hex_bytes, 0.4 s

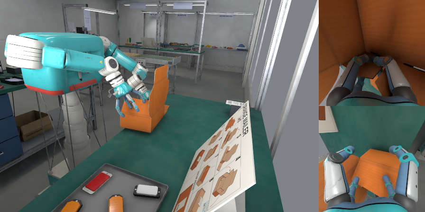R -103 336 799, 51 86 -3, -39 26 88, 93, tips 0 -57 123, 57 0 123, 0 50 124, -57 0 123. L 4 445 1052, 63 74 -21, -73 49 -46, 1, tips 0 6 122, 7 0 122, 0 -8 123, -7 0 122. Base. Camera 475, 2 37 93, 100 -5 0

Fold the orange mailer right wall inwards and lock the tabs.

7DD82D80F81881180A2B08008008008008008008008437F3800800800800800800800800800FFF800800800800800800800800800800800800800800800
